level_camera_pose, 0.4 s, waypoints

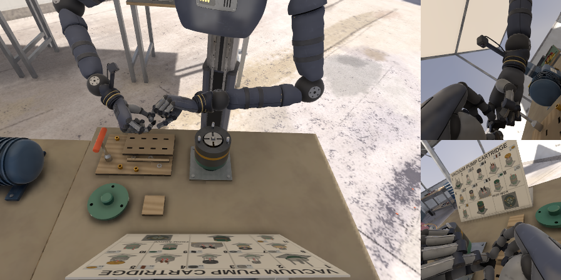R -151 539 530, 90 44 2, 2 0 -100, 4, tips 18 33 107, 19 59 108, 7 45 64, -10 42 58, -22 41 52. L -141 525 534, -66 53 -54, 65 76 -4, 8, tips 15 -30 125, 16 -63 125, 6 -44 75, -10 -40 66, -21 -39 60. Base. Camera 1490, 5 75 66, 100 -6 0
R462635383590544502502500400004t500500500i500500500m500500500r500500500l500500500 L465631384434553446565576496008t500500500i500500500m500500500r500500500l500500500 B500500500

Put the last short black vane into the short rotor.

R462635383590544502502500400001t500502498i500496498r500499500 L465631384434553446565576496000t500494500i500504500
